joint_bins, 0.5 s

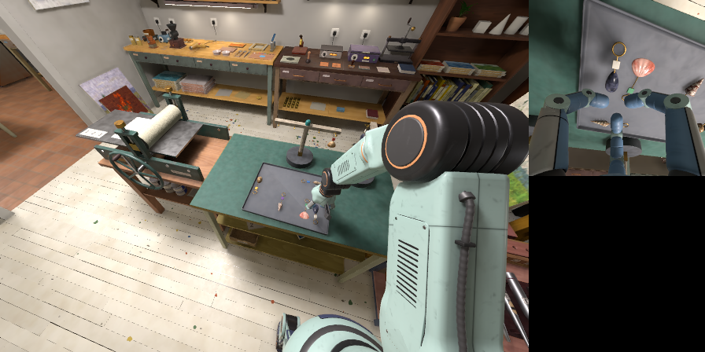R joints -11 38 112 -6 13 -57, 498 99 77, 21 3 -98, 27 96 9, 25, tips 0 -21 133, 18 10 132, -18 10 132. Torso joints 320. Base. Camera 42 229 767, 62 16 -77, 24 -97 0

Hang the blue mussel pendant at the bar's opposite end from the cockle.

128 143 112 140 163 61 45 128 128 128 128 128 128 128 128 128 128 128 128 128
